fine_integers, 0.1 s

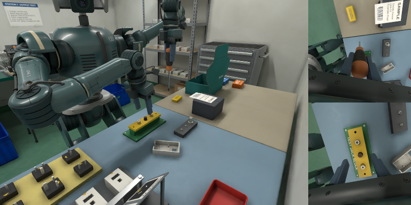R 349 18 96, -1 22 -98, 100 1 -1, 56. L 326 219 265, 0 -1 -100, 94 -34 0, 29. Base. Camera 775 -405 413, -59 68 -43, 76 65 -1
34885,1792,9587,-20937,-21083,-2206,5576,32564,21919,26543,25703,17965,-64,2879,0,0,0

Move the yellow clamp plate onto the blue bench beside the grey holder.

34975,1839,9288,-20946,-21077,-2180,5576,32558,21917,26573,25704,17962,-61,0,-16,-8,0
